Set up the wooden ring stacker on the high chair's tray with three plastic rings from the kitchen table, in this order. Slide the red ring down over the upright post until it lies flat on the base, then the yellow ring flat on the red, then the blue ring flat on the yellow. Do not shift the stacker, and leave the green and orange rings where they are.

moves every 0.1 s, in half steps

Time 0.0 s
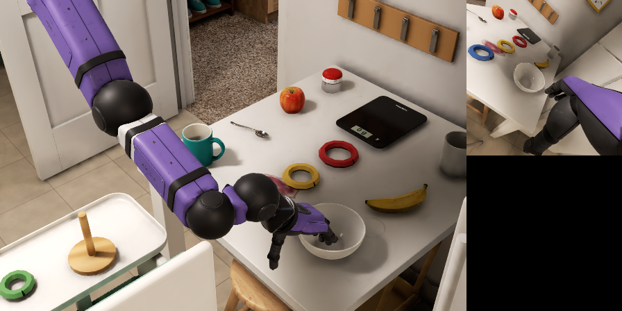C538 R524705446500600499577500564093t515490622i521603619m504605623r487605619l472601598e450637463

hold
Rt500498500i500502499
Rt500491498i500510495m500506497r500503499
Rt500482493i500520488m500512493r500507496l499506496
Rt500477486i500523483m500519487r500523486l498513490
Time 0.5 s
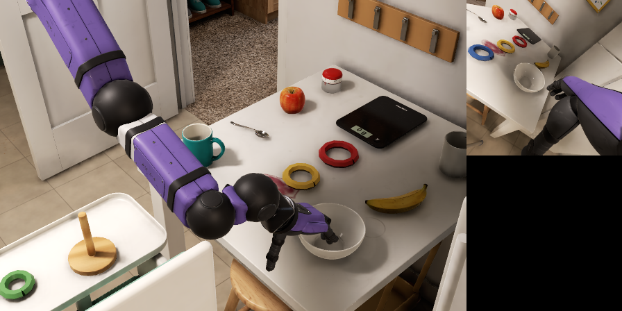C538 R524705446500600499577500564093t515478619i521617612m504613619r487610617l471604597e450637463

Rt499482486i500517484m500518485r500521485l497519482
Rt499489489i500509490m500512489r500516487l497517482
Rt500496494m500509492r500506493
Rr500504494
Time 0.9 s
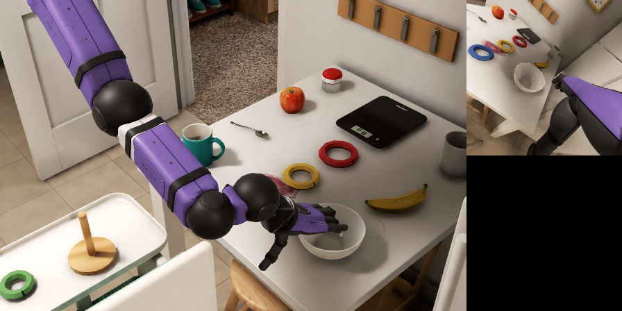C538 R524705446500600499577500564093t514463605i521630599m504630605r487630602l468623578e450637463

Ri500499500m500501499r500501499l501500500
R506506510502504501500t500509506i500491508m500490509r500490508l503492510
R516514529502510501500t500510509i500488510m500488510r500489510l503491511
R526518556503518502500t500512510i500489510m500489509r500492507l503492509
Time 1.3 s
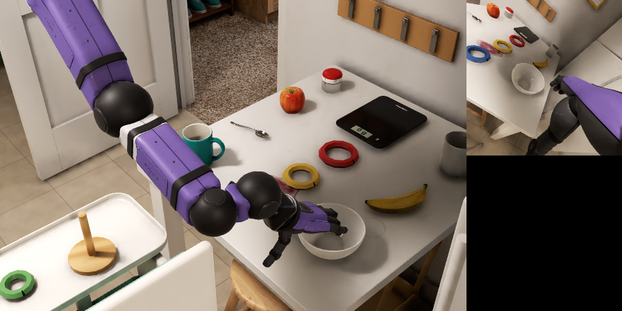C538 R526707450500600500580500560093t515471611i521621607m504621612r487622609l471616586e449639465

R533518576506526501500i500499500m500500499r500497503l501497503
R532512589509532500500t501517508i500493503m500495501r500497502l501498502
R526506600509536500500t500501500i500498501m500499501l500499501
R517502604509536500500t501505502i500498502m500499501
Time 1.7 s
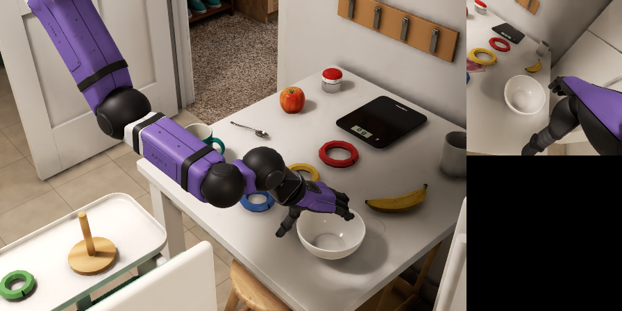C538 R533709470500600507592498539093t515481618i521616610m504618614r487619611l471614589e445651481

R509502606510536499500t501513504i500494503m500497501
R499500600510536499500t500494497i500500501m500500501
R487500596510536499500t500498499m500500501
R479500589511536497500t500507502i500497502m500498502
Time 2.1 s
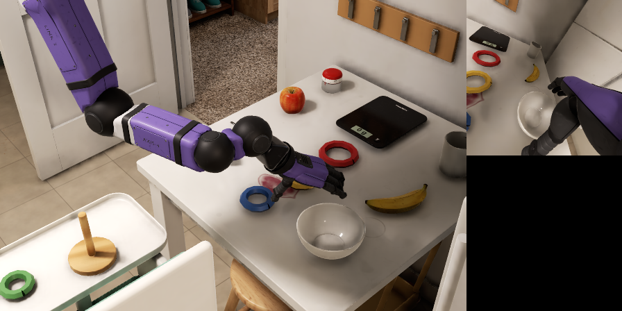C538 R532709491503599514599495513093t515481618i521616611m504618615r487618611l471613589e434662499

R470502586512536495500t500495497i500502499m500501500
R462502580512536495500m500501500
R454502573512536495500
R448502563511536492500
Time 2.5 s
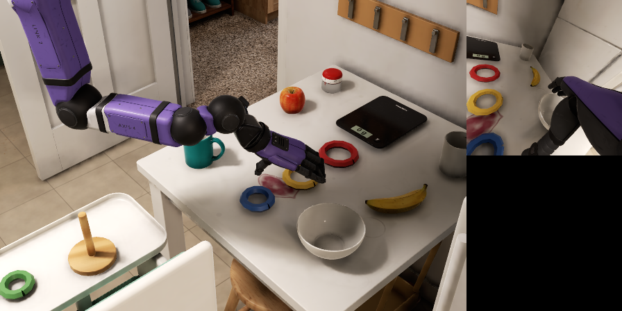C538 R524709508511597521599492486093t515477616i521617611m504618615r487618611l471613589e415668514

R441502556511536492500
R435502546513536493500
R434500536513536493500
R430502527514536492500
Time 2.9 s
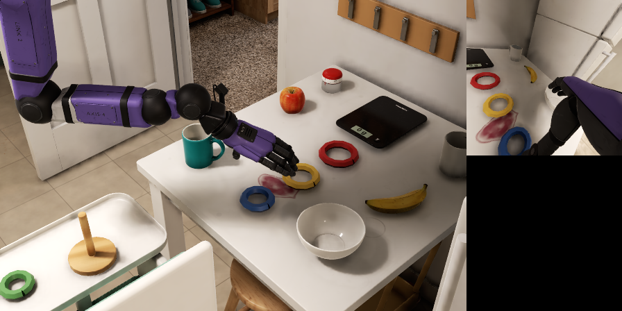C538 R511709518523594526591489460093t514477615i521617611m504618615r487618611l471613589e392668519

R427502519514534492500
R426502509514534492500
R428500501514534492500
R430500495514534492500
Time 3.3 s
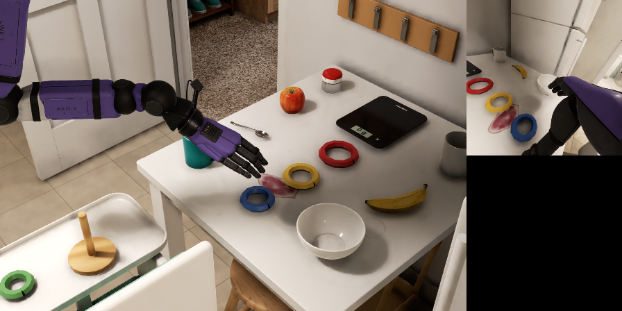C538 R495709520535589529578490438093t514477615i521617611m504618615r487618611l471613589e374663512

R437498490512532491500
R451492486510524494500
R466488488507518495500
R482490492504510497500
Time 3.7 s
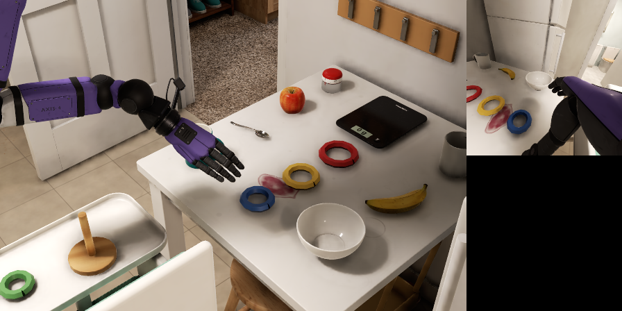C538 R486707518544585529566491425093t514477615i521617611m504618615r487618611l471613589e369659498

R493496496
hold
R500500500500500500500
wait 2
B503500499
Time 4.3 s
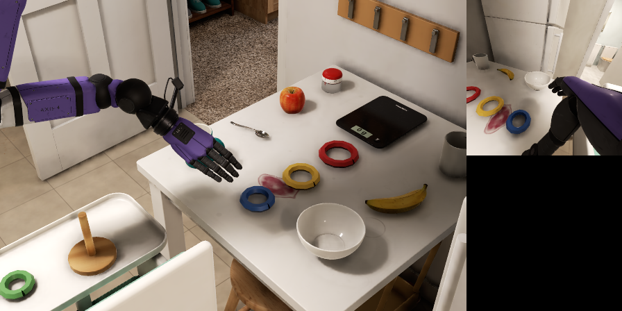C538 R486706517544585529565491425093t514477615i521617611m504618615r487618611l471613589e369659497

B509500497
B519500495
B529500492
B539501490
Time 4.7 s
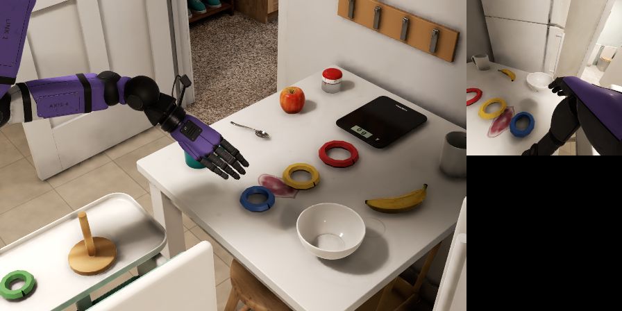C538 R491706521545585528564491424093t514477615i521617611m504618615r487618611l471613589e374659502

B547501487
B554501485
B560502483
B564503482
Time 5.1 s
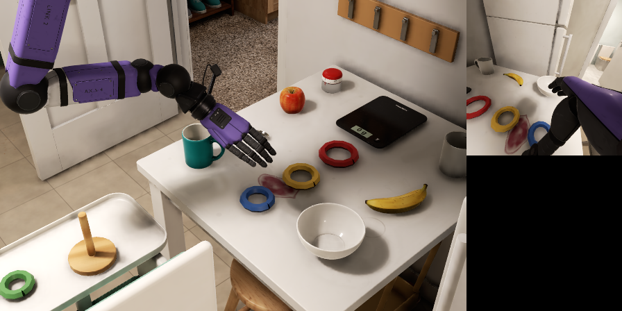C538 R508706532546585526561491421093t514477615i521617611m504618615r487618611l471613589e390659518

B568504482
B570506481
B570507481
R500500500 B569507481
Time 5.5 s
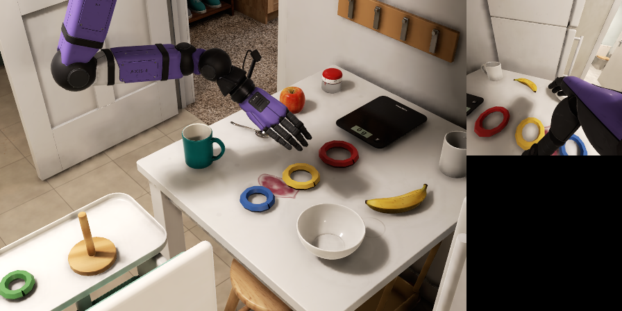C538 R530706547547585524557491418093t514477615i521617611m504618615r487618611l471613589e411659539

B567507481
B564508482
B558509484
B552509485
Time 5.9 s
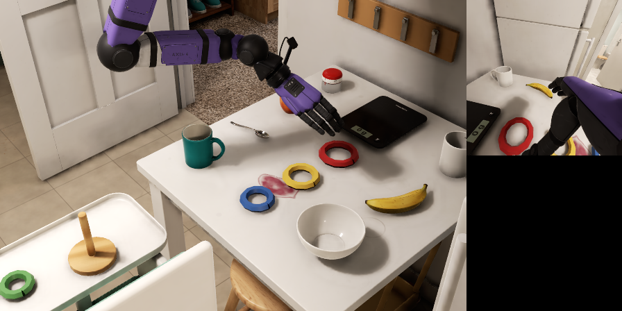C538 R550706560548585521552491415093t514477615i521617611m504618615r487618611l471613589e432659559

B545507487
B537506490
B528506492
B518504495
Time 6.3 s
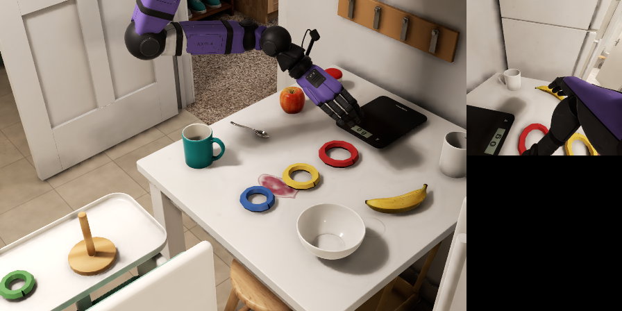C538 R563706568549585520550491414093t514477615i521617611m504618615r487618611l471613589e444659571

B509501497
hold
hold
R491516495500502500500
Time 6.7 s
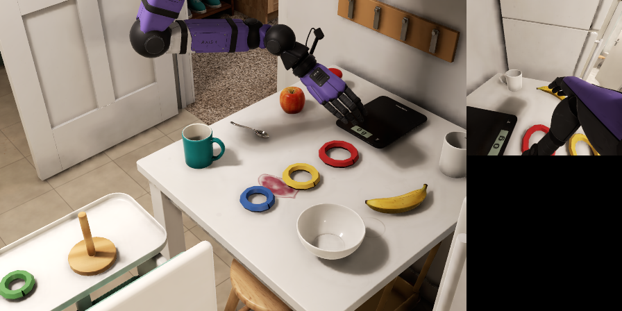C538 R564706569549585519549491413093t514477615i521617611m504618615r487618611l471613589e446659572

R485534489500504500500
R481556488500504500500
R485570489500504500500
R488576492500504500500
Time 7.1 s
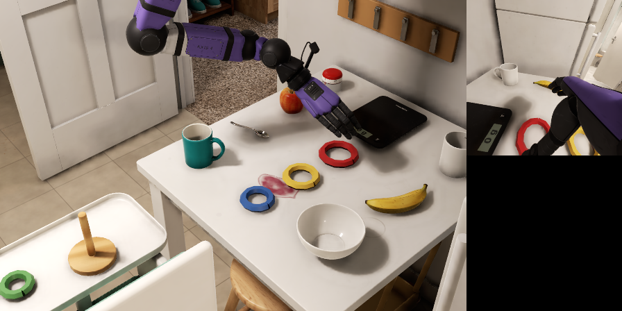C538 R561717567549585518547491412093t514477615i521617611m504618615r487618611l471613589e444658574

R493572496500504500500
R499556497500504500500
R500538500
R500518500
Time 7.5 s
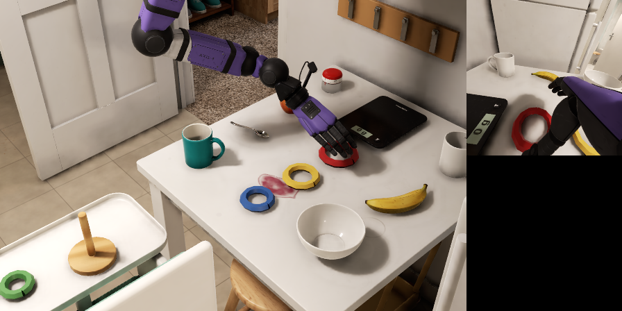C538 R560729566550585517544491411093t514477615i521617611m504618615r487618611l471613589e447659575

hold
R500500500
hold
R502502501t501501500m500499500r500499501l500499501
R511516504t501505502i500498501m500498501
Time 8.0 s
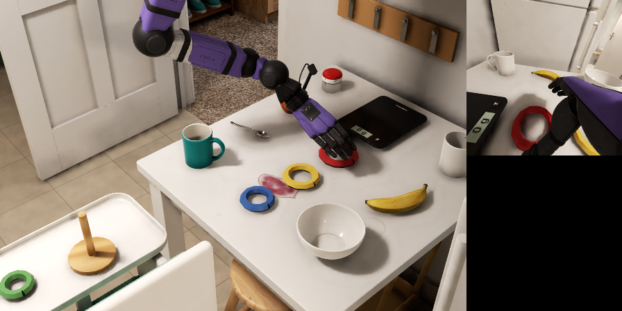C538 R561731566550585517544491411093t515477616i521617611m504618615r487618612l471613590e447660575

R520532509t501503501i500497502m500496502r500497502l500497503
R525544512t500503501i500498501m500499500r500497502
R524548512t500506502i500497501m500498500
R515540507t500499500i500501500m500501500
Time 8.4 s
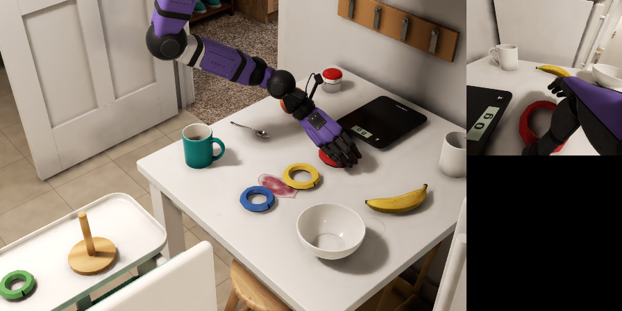C538 R566740569550585517545491411093t515483617i521614612m504615616r488615614l471610592e454663576

R506528502t500503501i500499501m500499501
R498514499t500506502i500497501m500498501
R500504500t500499499i500498501m500499501
Rt500501500
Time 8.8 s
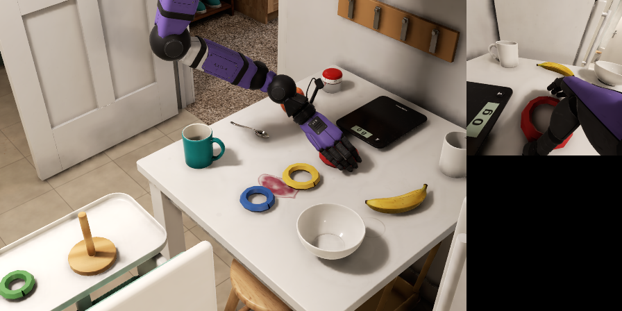C538 R566742569550585517545491411093t515485618i521612613m504614617r488615614l471610592e456664577

Rt500496499i500500501m500499502r500496502l500497502
Rt500508504i500492506m500490506r500488505l500490507
Rt500509504i500490506m500488505r500488505
Rt500509504i500488506m500487504r500490503l501491506
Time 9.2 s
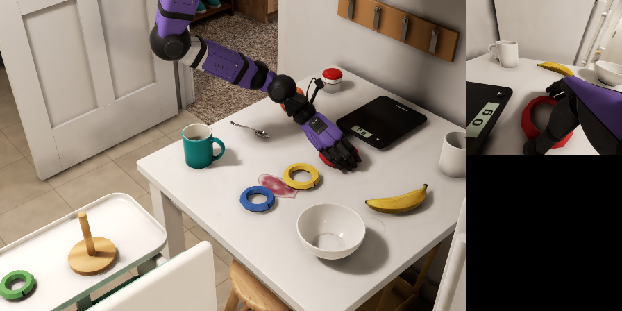C538 R566742569550585517544491411093t515488620i521605618m504606622r487605618l471601599e456664577

Rt500500501i500494502m500491501r500496501l501497502
Rt500494497i500496501m500502500l500498501
Rt499497498i500501500m500498501r500497501l500497502
Rt500504500i500498501m500498501
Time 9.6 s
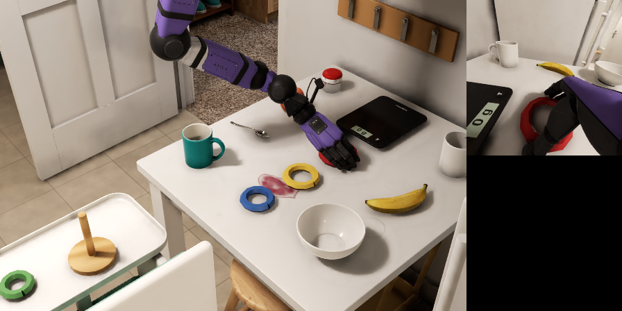C538 R566742569550585517545491411093t515484619i521601620m504604623r488602619l472597601e456664577

Rt500510502i500496501m500494501r500497501l500499501
Rt500512503i500494502m500494501r500497501l500499501
Rt498509502r500496501
Ri500497501m500491501l500498501
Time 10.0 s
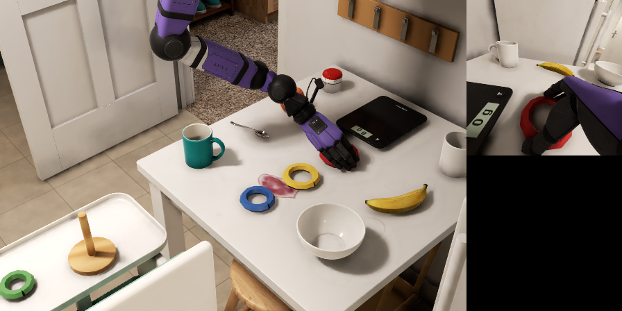C538 R566742569550585517544491411093t517489621i521596621m503604623r487603619l472595602e456664577

Rt496507501m501490501
Rt495507501r501494502
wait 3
R500480500t494507500r501495501
R500454500
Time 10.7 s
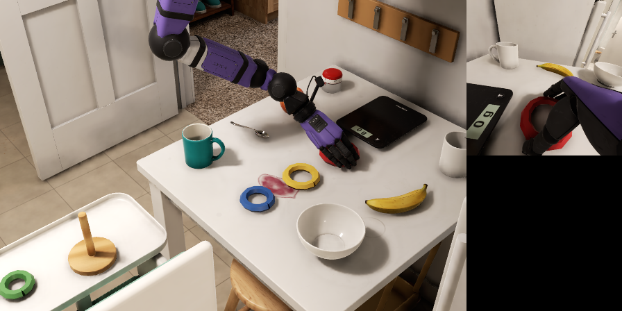C538 R566739569550585517544491411093t516488621i521595622m504603623r487603619l472594602e456663577

R501426498
R500408494500502500500
R495398482499508502500
R491400468499512502500
